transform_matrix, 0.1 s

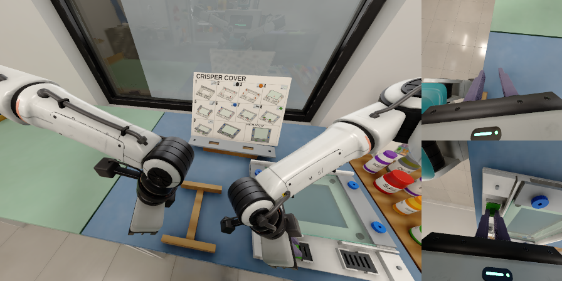R 218 -212 43, -13 -58 -80, 99 -14 -6, 13. L 261 194 94, -7 49 -87, 99 14 0, 38. Base. Camera 151 2 494, 71 2 -71, 2 -100 0
right matrix: 0.077 0.989 -0.126 0.218 0.802 -0.136 -0.581 -0.212 -0.592 -0.056 -0.804 0.043; gripper: 0.013
left matrix: -0.126 0.989 -0.071 0.261 0.859 0.145 0.491 0.194 0.496 0.001 -0.868 0.094; gripper: 0.038
base: 0.000 0.000 0.000

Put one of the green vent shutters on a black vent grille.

right matrix: 0.111 0.991 -0.080 0.217 0.798 -0.137 -0.586 -0.212 -0.592 0.001 -0.806 0.039; gripper: 0.000
left matrix: -0.126 0.989 -0.071 0.262 0.859 0.145 0.491 0.193 0.496 0.000 -0.868 0.094
